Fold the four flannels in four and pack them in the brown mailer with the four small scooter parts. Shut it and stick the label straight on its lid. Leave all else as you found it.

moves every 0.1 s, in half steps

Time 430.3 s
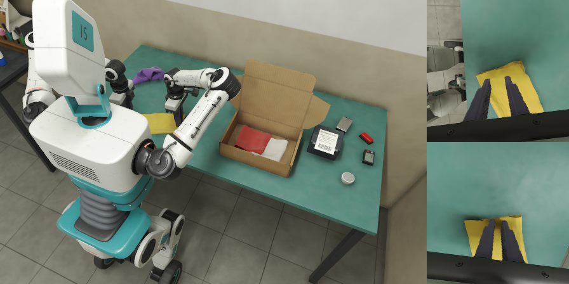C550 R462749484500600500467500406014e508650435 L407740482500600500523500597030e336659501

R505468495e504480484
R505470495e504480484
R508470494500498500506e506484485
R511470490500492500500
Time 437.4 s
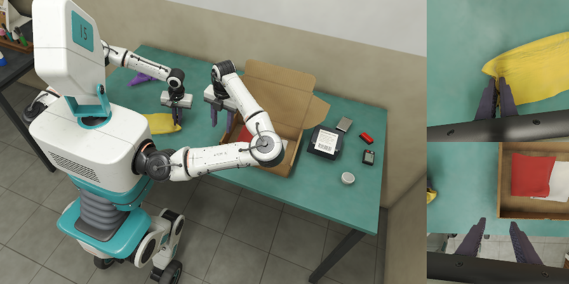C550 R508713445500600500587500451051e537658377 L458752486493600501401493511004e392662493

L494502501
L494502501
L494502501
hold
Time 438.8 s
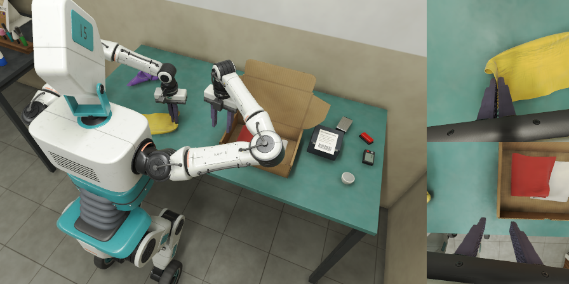C550 R508713445500600500587500451051e537658377 L456746486503600500401503510004e384658496

L488472499497498487500
L486472499497498487500
L486472499499498485500
L482474500499498485500
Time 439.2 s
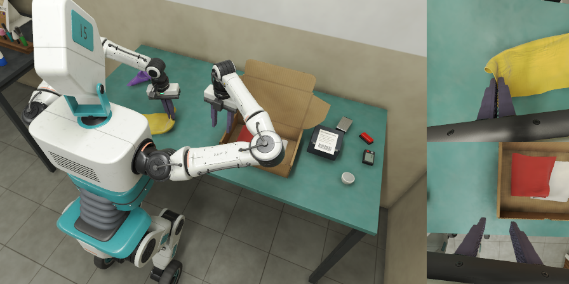C550 R508713445500600500587500451051e537658377 L453740486514599499401514509004e373654499

L478476499497500487500
L475476500497500487500
L475478500499498487500
L474480498499498487500
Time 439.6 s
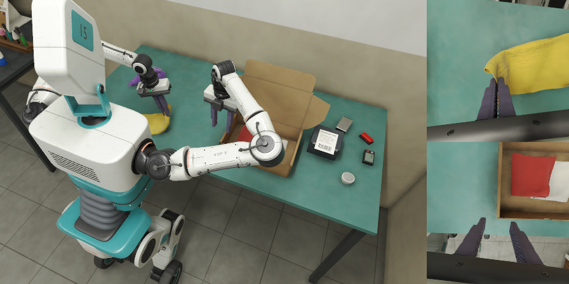C550 R508713445500600500587500451051e537658377 L447735486524597498403524507004e361653501

L471482499499498487500e438492500
L469486499499498485500e436498499
L469488499497500485500e434502499
L467488498497500487500e435506497
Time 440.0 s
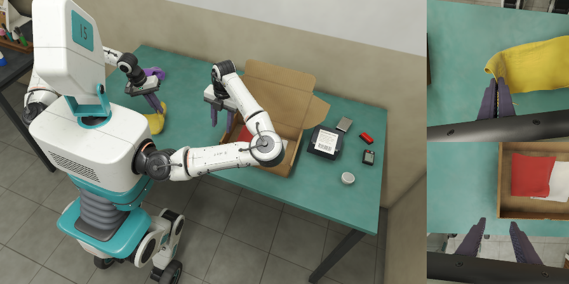C550 R508712445500600500587500451051e537658377 L441732486535594497407535506004e347652500

L467492498499498487500
L467494498499498487500
L467496500499500487500
L465500500499500487500
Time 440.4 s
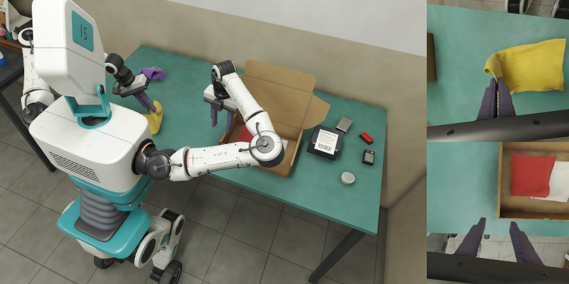C550 R508713445500600500587500451051e537658377 L434731486544590497411544505004e333655499

L466502498499498487500
L466504498499498487500
L467506498499498485500
L469508499499498485500
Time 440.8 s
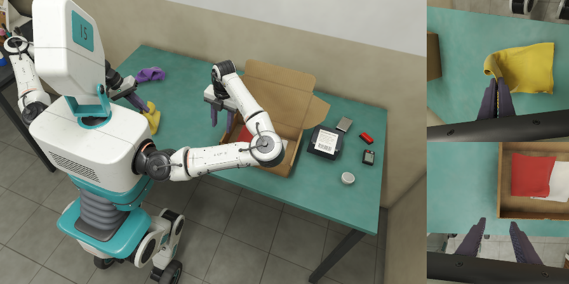C550 R508713445500600500587500451051e537658377 L426732485554584498416554504004e318661495

L469510499499500487500
L471512499499500487500
L473514500499498487500
L484510498
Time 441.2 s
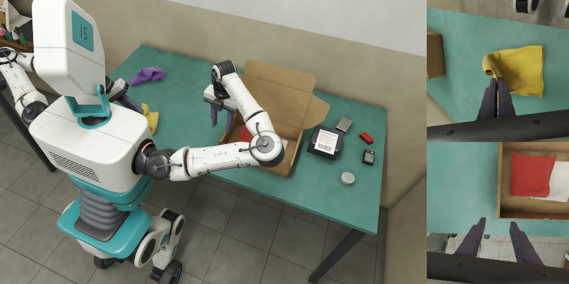C550 R508713445500600500587500451051e537658377 L420734485562579498421562503004e305669489

L496502499500500498500
L500500500
hold
hold
hold
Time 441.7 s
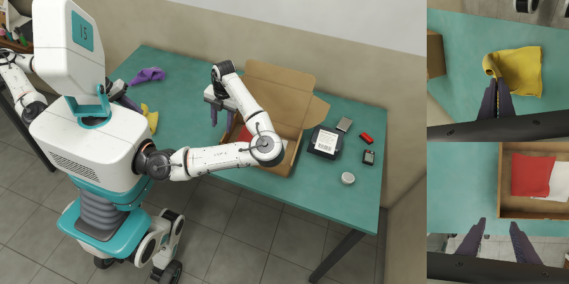C550 R508713445500600500587500451051e537658377 L420734485562579498421562503004e304670488

hold
hold
hold
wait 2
L501502513500502498500
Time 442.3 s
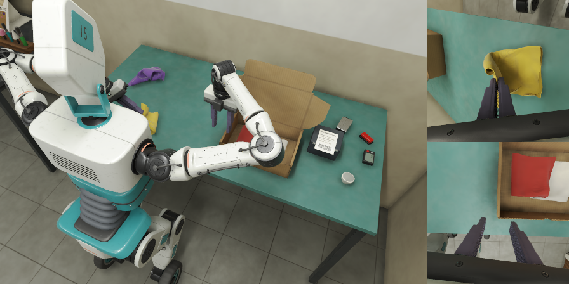C550 R508713445500600500587500451051e537658377 L420734485562579498422562503004e304670488

L503504523
L502506525499502498500
L503508523499504498500e500502502
L499510520500504498500
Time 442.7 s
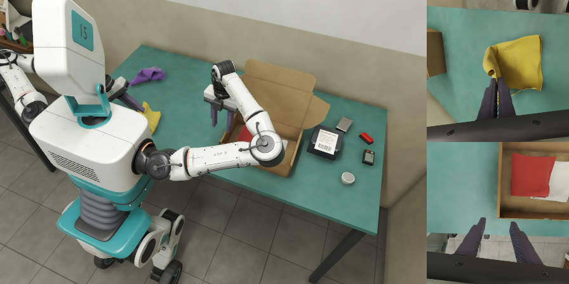C550 R508712445500600500587500451051e537658377 L421736491563577496423563505004e304671489

L498510516500504498500
L495512511500504498500
L494514509
L491518504500502500500
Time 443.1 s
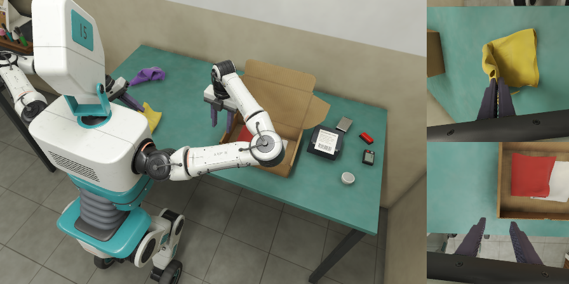C550 R508713445500600500587500451051e537657377 L420739493564577494424564507004e303673488

L489520504
L489520502
L492518500
L494512499
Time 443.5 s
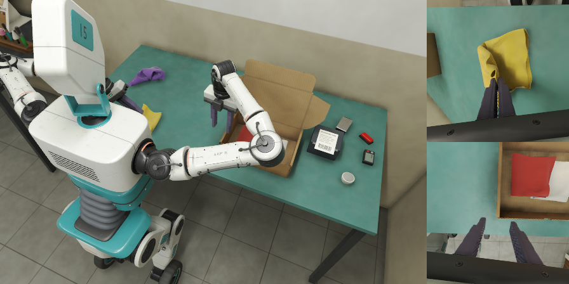C550 R508713445500600500587500451051e537657377 L418743493564577494424564507004e302675487

L497508497
L498506493
L496504491
L496504491
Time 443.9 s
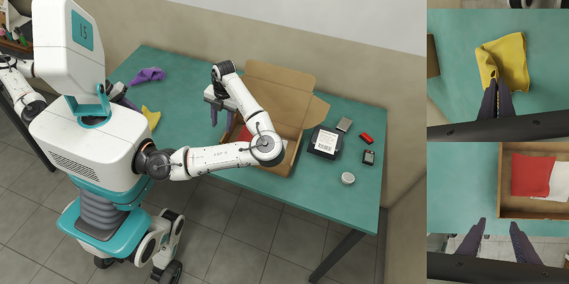C550 R508713445500600500587500451051e537657377 L417744492564577494424564507004e301675487

L496504489
L495502488
L495502486
L494502484
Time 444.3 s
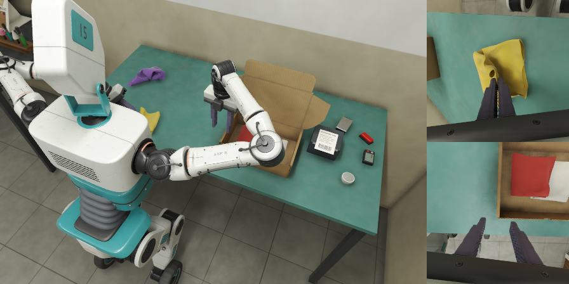C550 R508713445500600500587500451051e537657377 L416745489564577494424564507004e300676486

L495500485
L496500491
hold
L500500500
hold
L500500500
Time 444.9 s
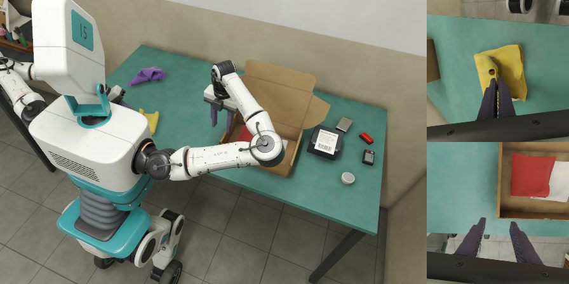C550 R508713445500600500587500451051e537657377 L415745487564577494424564507004e299676485

L495506495
L490512491500498500500
L490512489
L492510490500498500500
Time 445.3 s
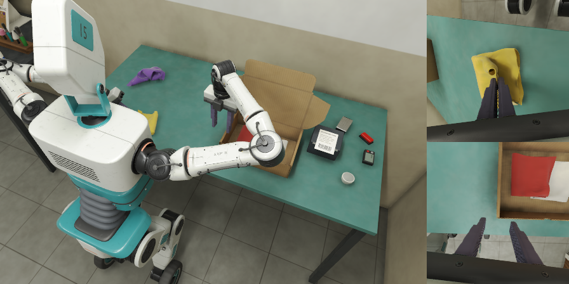C550 R508713445500600500587500451051e537657377 L414746486564577495424564507004e298677484

L492510492500498500500
L493508494500498500500
L495506497500498500500
L497504497500498500508
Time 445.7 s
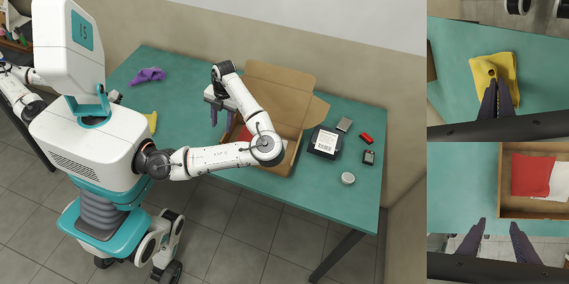C550 R508713445500600500587500451051e537657377 L412748485564577496423564506004e296678482

hold
hold
hold
L500500502500500502500
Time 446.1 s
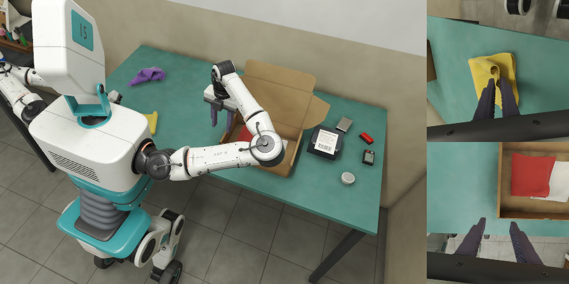C550 R508713445500600500587500451051e537657377 L412748484564577496423564505012e296679482

L498502501499500512500
L494502501501500523500e538472532
L492500500504500528500
L487500501503498530500
